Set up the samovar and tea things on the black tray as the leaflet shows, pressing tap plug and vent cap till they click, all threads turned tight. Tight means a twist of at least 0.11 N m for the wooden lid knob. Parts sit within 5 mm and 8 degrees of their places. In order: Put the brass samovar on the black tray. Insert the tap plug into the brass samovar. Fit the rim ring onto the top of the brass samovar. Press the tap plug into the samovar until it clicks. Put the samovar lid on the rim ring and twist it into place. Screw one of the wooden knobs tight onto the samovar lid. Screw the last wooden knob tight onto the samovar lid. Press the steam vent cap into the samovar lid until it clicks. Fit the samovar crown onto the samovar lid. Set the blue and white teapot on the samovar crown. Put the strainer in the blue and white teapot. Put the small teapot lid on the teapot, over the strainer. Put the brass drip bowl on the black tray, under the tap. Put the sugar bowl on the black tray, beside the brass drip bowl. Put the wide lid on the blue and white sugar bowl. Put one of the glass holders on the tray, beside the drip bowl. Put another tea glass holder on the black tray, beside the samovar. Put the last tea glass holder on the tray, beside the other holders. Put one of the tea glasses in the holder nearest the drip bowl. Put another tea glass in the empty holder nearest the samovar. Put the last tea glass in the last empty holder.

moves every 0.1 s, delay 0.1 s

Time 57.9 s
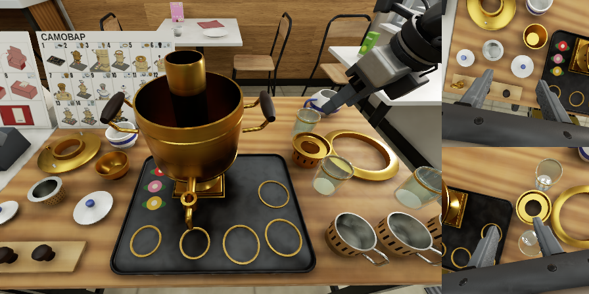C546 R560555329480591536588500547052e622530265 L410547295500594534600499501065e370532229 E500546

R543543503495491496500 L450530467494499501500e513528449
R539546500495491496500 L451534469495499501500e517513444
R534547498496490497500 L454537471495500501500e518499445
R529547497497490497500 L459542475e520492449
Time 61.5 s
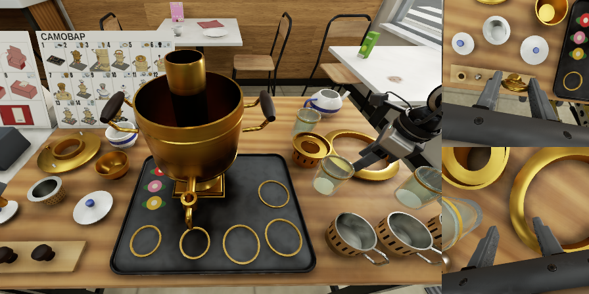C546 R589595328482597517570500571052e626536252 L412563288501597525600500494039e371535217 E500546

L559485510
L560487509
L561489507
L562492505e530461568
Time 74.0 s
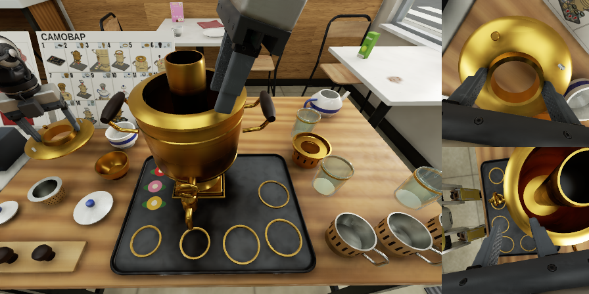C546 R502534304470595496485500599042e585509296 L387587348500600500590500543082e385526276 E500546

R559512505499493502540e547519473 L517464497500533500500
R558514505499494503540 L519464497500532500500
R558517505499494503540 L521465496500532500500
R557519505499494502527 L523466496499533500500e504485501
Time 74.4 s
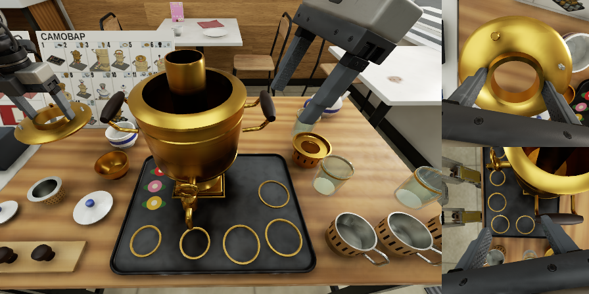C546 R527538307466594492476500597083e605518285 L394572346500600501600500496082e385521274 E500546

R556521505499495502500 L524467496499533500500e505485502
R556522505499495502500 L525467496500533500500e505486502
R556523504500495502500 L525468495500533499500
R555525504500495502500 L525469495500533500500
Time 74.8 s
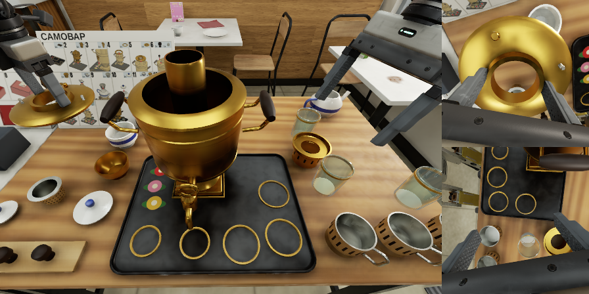C546 R551546309463592488468500595110e618526270 L404558345500600500586501449082e387515275 E500546

R554526504499495502500 L526470495500532500500
R554527504499495502500 L526471495500532500500
R553528504499495502500 L526472495500533500500
R553528503499495502500 L526473495500533500500
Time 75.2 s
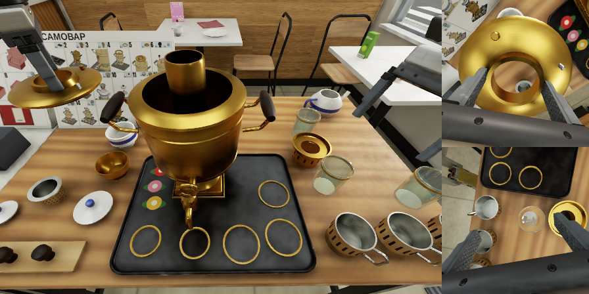C546 R575557311461591484461500592110e625530257 L415545342500600501552500415082e390510277 E500546

R552529503498494503500 L526474495500533500500e512481504
R551530503498494503500 L526475495500533500500e513476502
R544527502498495503500 L526476494500533500500e513476501
R534520501499496503500 L526478494500532500500e514478501
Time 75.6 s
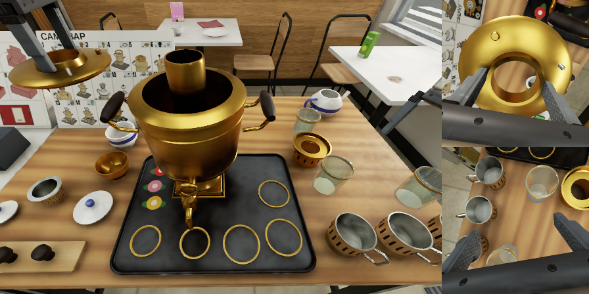C546 R597570312458588478454500589110e626532253 L426534340500600501505501400082e395503279 E500546

R520513501500497502500 L526479494500532500500e515481502
R508506501 L527479494500533500500e516481501
L527480493500533500500e516482502
L527482493500533500500e516482501
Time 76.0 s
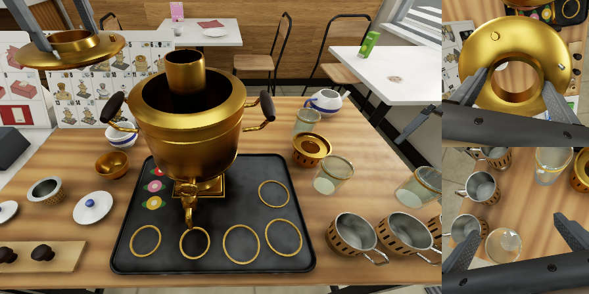C546 R607576312456586475450499587110e626533254 L437525338500600500458500409082e401494280 E500546

L528484492500533500500e516486502
R500500500 L529484492500532500500e517486501
L530486491500532500500e517486501
L530488491500533500500e516489503
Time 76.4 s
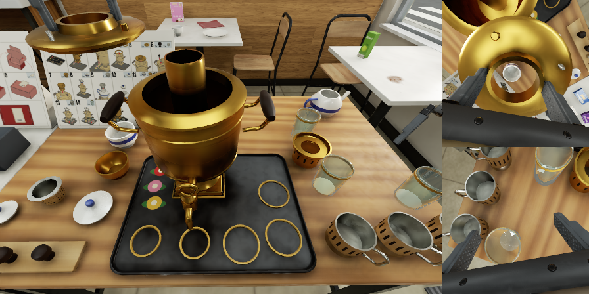C546 R607576312456587476450500587110e626533254 L449518334500600500420500440082e408488280 E500546

L530490490500533500500e515494505
L532493490500533500500e517493504
L533496490500533500500e518491502
L534498490500533500500e518494504
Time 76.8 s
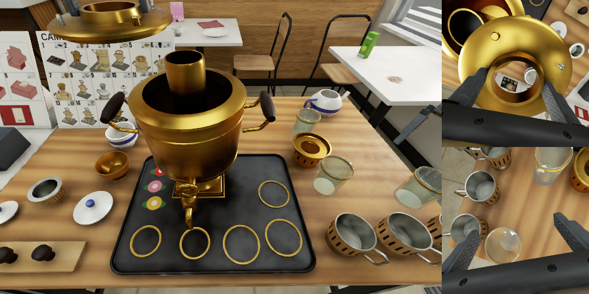C546 R607576312457587476450500587110e626533254 L462515330500600500401500484082e415484282 E500546

L535502490500532500500e518499508
L536507491500532500500e518503510
L533511492500529500500e517504510
L527511494500524500500e514504508
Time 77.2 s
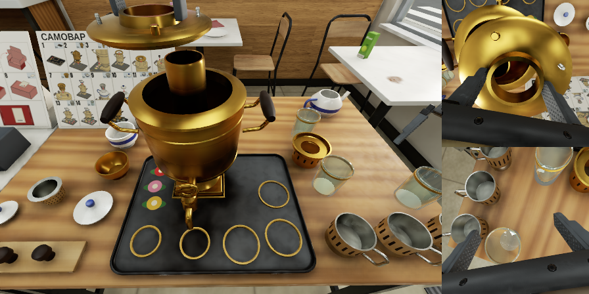C546 R607576312457587476450500587110e626533254 L477516326500600500405500532082e422483285 E500546

L518508496500515500500
L508503498
L502500499500501499500
L499499500
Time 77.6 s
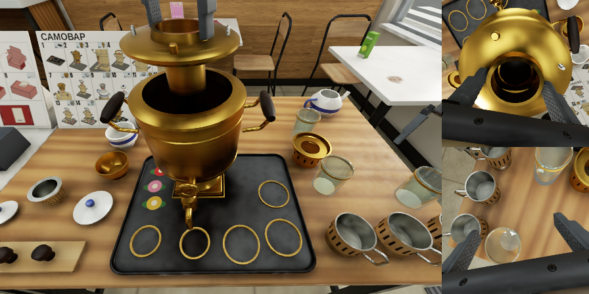C546 R607576312456587476450500587110e626533254 L485519325500600500416500554082e427484287 E500546

hold
L500503500
L500510501
L499515501
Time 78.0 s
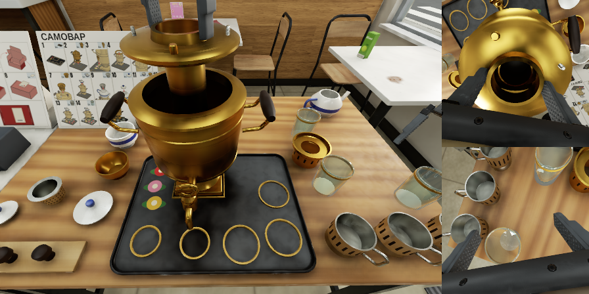C546 R607576312456587476450499587110e626533254 L485520325501600500416500554082e426485287 E500546

L499516501
L500518500
L500521499
L500522500
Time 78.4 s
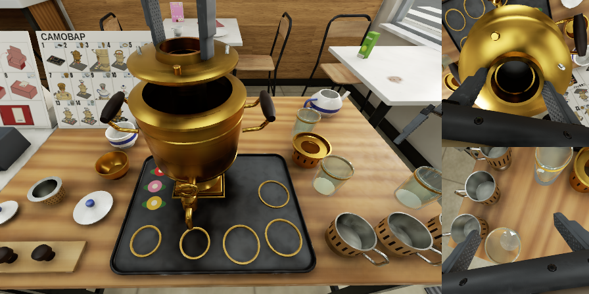C546 R607576312456587476450499587110e626533254 L485527325501600500416500554082e424487289 E500546

L499519500e497505502
L500515500e498503501
L500510499e499502501
L500508500
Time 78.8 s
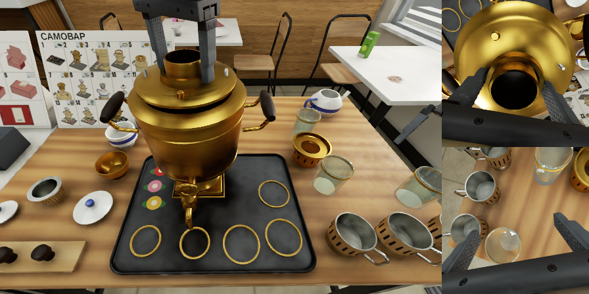C546 R607576312456587476450500587110e626533254 L485535325501600500416500554082e422490290 E500546

L500506500
L500504500
hold
hold
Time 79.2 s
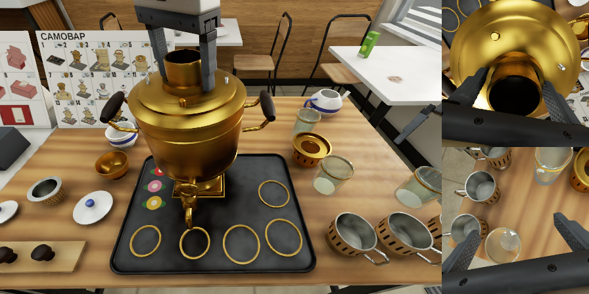C546 R607576312456587476450499587110e626533254 L485538325501600500416500554082e422491290 E500546

L500499500
hold
hold
hold
L500500500500500500516
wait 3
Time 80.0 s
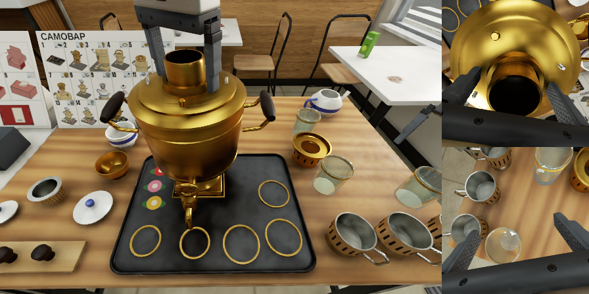C546 R607576312456587476450499587110e626533254 L485538325501600500416500554098e422491290 E500546

L498497498500501500500
L495489495501505500500
L488483490501506499500
L479484482502503499500
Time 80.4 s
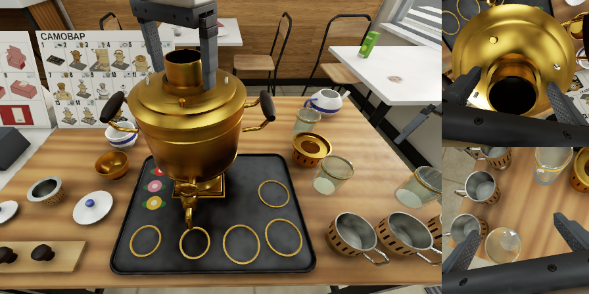C546 R607576312456587476450499587110e626533254 L484535323501600501418500558098e421490289 E500546

L470489475502497499500
L462495471501491499500e460499474
L456501470500487500460e456504470
L450509469499483500460e454511467
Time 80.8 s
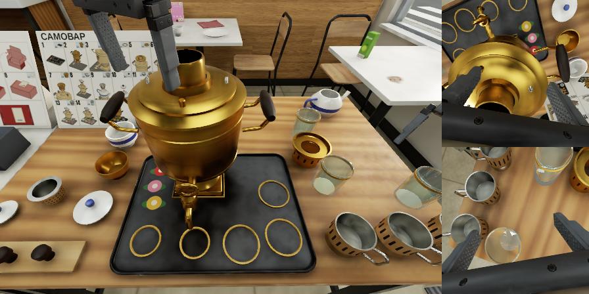C546 R607576312456587476450499587110e626533254 L470531313502600504414500552096e407489281 E500546

L446516469498480501467e454518465
L445521471497478501500e456524463
L446525472497478501500e460529461
L447528474497478501500e463535459
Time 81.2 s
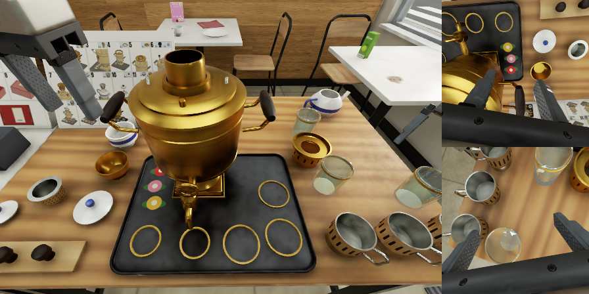C546 R607576312456587476450499587110e626533254 L448539300501600502403500525058e388497266 E500546

L447530474497477501500e468540457
L448532475497477501500
L449534475497478501500
L451536475497478501500
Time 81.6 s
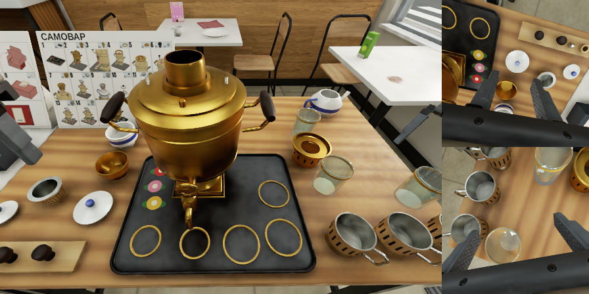C546 R607576312456587476450499587110e626533254 L426551289501600499400500492048e373514248 E500546

L453538475498477500500
L455541477499476500500
L458545478499475501500
L464550481500473502500e510520445
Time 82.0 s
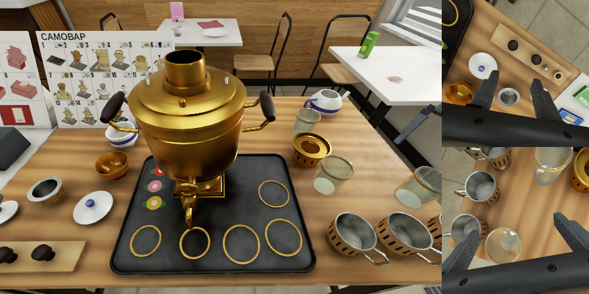C546 R607576312456587476450499587110e626533254 L406568279502600497408501460048e370535225 E500546

L471549485501474502500e511505453
L481540491501478503500e508500471
L490528496502484502500
L497514499
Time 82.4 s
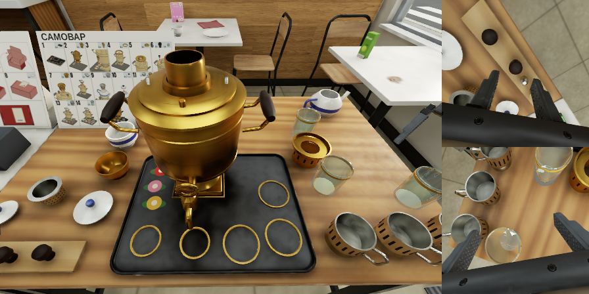C546 R607576312456587476450499587110e626534254 L396587274500600499428499431048e374540207 E500546

hold
hold
hold
L500511501
L501522501
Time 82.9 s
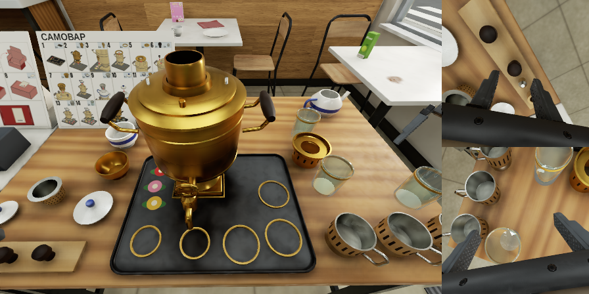C546 R607576312456587476450500587110e626533254 L396589274500600500430500429048e375541205 E500546

L500526501
L500523500
L500517500e500502501
L500512500500500500466
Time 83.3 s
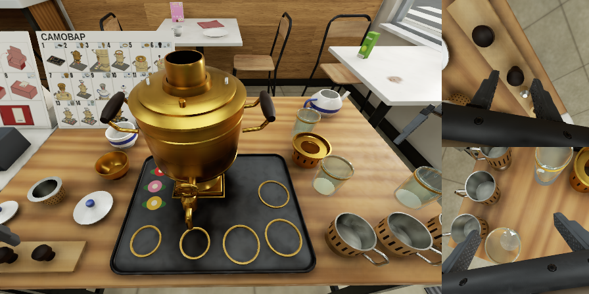C546 R607576312456587476450499587110e626533254 L396598274500600500430500429048e375539205 E500546

L500506500
hold
hold
L500499500500499500500
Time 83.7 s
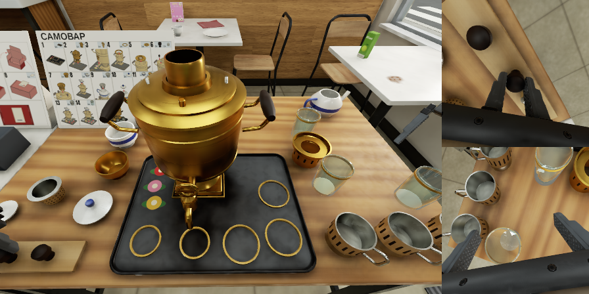C546 R607575312456587476450499587110e626533254 L396601274500600500430500429026e375539205 E500546

L501489500500494500500
L502476501500488500500
L507463503500479500500
L512455507500472500500e495500515
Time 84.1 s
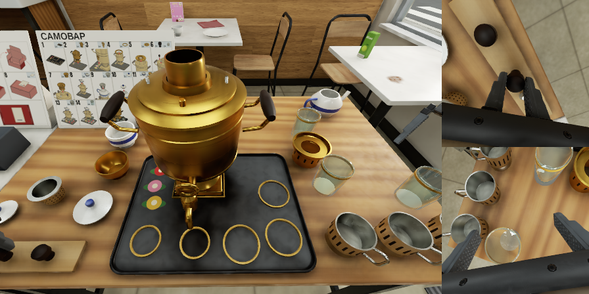C546 R607575312456587476450499587110e626533254 L396596274500600500437500423026e375539205 E500546

L518453510499470500500e492497528
L522455512499470500500
L526459514500471500500
L529461515500472500500
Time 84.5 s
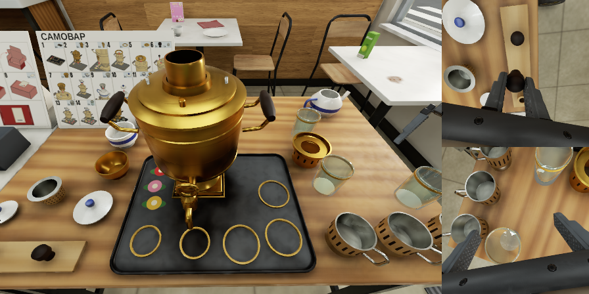C546 R607576312457587476450499587110e626533254 L403577278500600500474500403026e372538215 E500546

L532462517500473500500
L534463518500472500500
L536464518500471500500
L538464519500471500500
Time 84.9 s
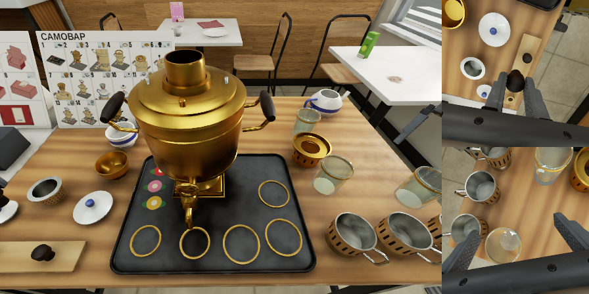C546 R607576312457587476450500587110e626533254 L416561285499600500514500401026e370527234 E500546

L540464520500470499500e516461546
L542464520501468499500
L542465519501467500500
L542467518500467500500
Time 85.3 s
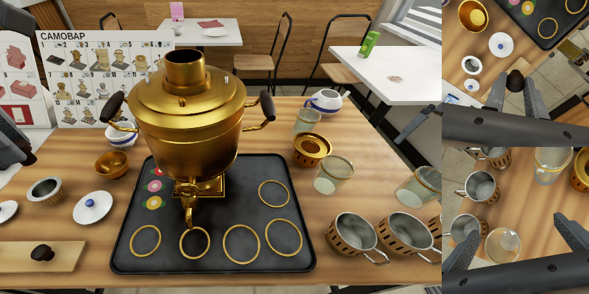C546 R607575312457587476450500587110e626533254 L433545293499600500556500417026e376510254 E500546

L540469518500467500500
L539471517501468500500
L539474517501468500500e534468520
L538476516501467500500e535469516
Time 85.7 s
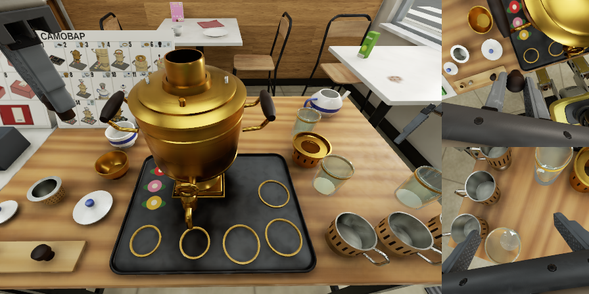C546 R607575312457587476450500587110e626533254 L451532301499600499588501452026e390496268 E500546

L537478516500467500500e535473513
L536481515500468499500e535476511
L535483515501468499500
L534485514501468500500
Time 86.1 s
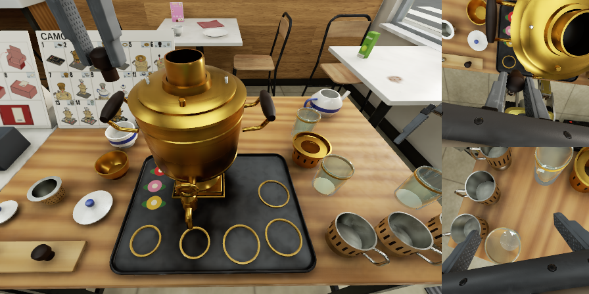C546 R607576312457587476450500587110e626533254 L467522307499600499600501498026e405484275 E500546

L533488514500468500500
L532491514500468500500
L530495514501467500500
L528497513501467500500
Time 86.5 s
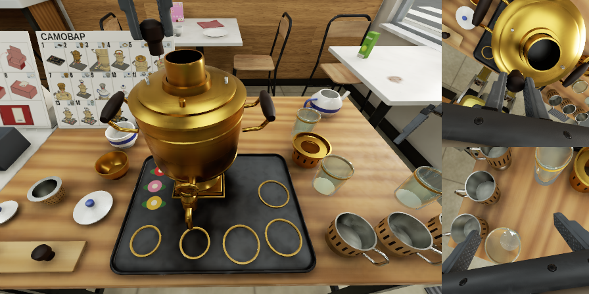C546 R607576312457587476450500587110e626533254 L481517314500600499590501544026e420477278 E500546

L526500513500468500500
L524504512500468500500
L522508512501468500500
L520510512501468500500
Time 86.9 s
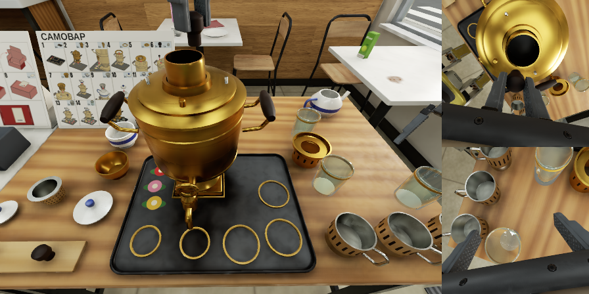C546 R607576312457587476450500587110e626533254 L492517319499600499559501581026e433474280 E500546

L518513512500468500500
L516516511500469500500e521501502
L512516509500474500500e516500501
L508513507501480500500
